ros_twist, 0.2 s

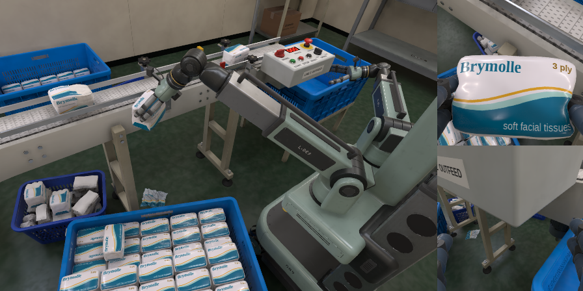R 482 -388 760, 70 66 -28, 69 -72 2, 126, tips 0 -75 146, 12 74 147, -12 74 147. L 587 568 842, 49 36 -80, 57 -82 -2, 99, tips 0 60 145, 12 -57 146, -12 -55 146. Camera -90 885 1389, 52 -51 -69, -62 -78 11

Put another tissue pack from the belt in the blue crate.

right_twist: {linear: {x: 0.000, y: 0.000, z: 0.000}, angular: {x: 0.00, y: 0.00, z: 0.00}}
right_gripper: {position: 0.126}
right_thumb: {thumb_x: 0.000, thumb_y: 0.000, thumb_z: 0.000}
right_index: {index_x: 0.000, index_y: 0.000, index_z: 0.000}
right_middle: {middle_x: 0.000, middle_y: 0.000, middle_z: 0.000}
left_twist: {linear: {x: -0.101, y: 0.096, z: -0.194}, angular: {x: 0.00, y: -0.01, z: 0.30}}
left_gripper: {position: 0.084}
left_thumb: {thumb_x: 0.000, thumb_y: 0.000, thumb_z: 0.000}
left_index: {index_x: 0.000, index_y: 0.000, index_z: 0.000}
left_middle: {middle_x: 0.000, middle_y: 0.000, middle_z: 0.000}
